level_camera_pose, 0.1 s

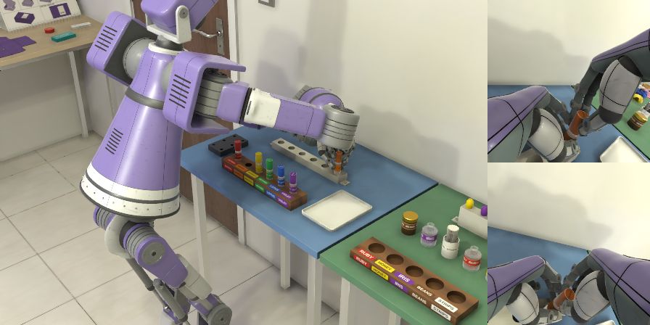R 255 960 1653, 1 100 -1, 100 -1 7, 10, tips 14 35 124, 24 61 125, 5 59 125, -10 43 56. L 255 996 1657, 23 53 -81, -96 0 -27, 12, tips 14 -32 123, 25 -59 126, 4 -60 126, -11 -43 55. Base. Camera 1868, -2 51 86, 100 3 0
R564740663501600499600499507010t500500500i500500500m500500500r500500500 L564749664523553419404500473012t500500500i500500500m500500500r500500500 B500500500

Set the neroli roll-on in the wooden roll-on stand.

R564740663501600499598499521000t510523491i497485495m500489494 L564749664524553419404500472014t501501500i500498500m500499500
